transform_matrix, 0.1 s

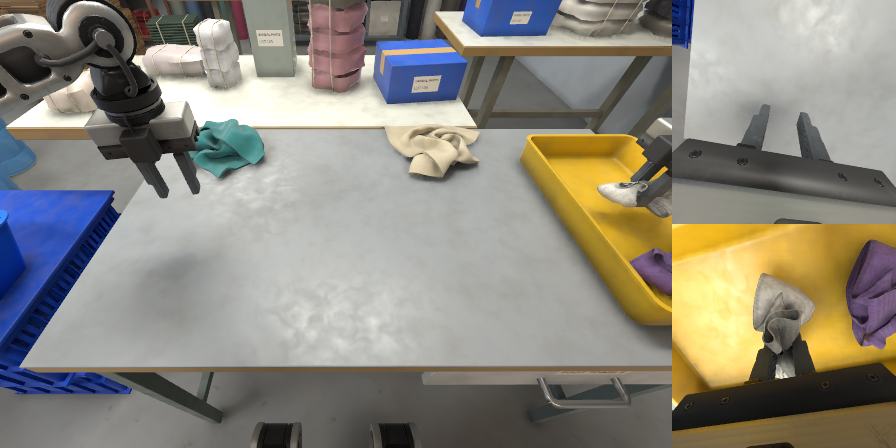R 504 -546 801, 0 0 -100, -100 0 0, 20. L 456 244 862, 0 0 -100, 19 -98 0, 36. Base. Head 0 49. Camera 118 0 1160, 66 0 -75, 0 -100 0
right matrix: -0.001 -1.000 -0.002 0.504 -1.000 0.001 0.005 -0.546 -0.005 0.002 -1.000 0.801; gripper: 0.020
left matrix: 0.981 0.195 -0.001 0.456 0.195 -0.981 0.002 0.244 -0.001 -0.002 -1.000 0.862; gripper: 0.036
base: 0.000 0.000 0.000
head: 0.000 0.850

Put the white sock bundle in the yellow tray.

right matrix: -0.002 -1.000 0.000 0.504 -1.000 0.002 0.001 -0.546 -0.001 0.000 -1.000 0.771; gripper: 0.018
left matrix: 0.981 0.195 -0.002 0.456 0.195 -0.981 0.002 0.244 -0.001 -0.002 -1.000 0.862
head: -0.001 0.853
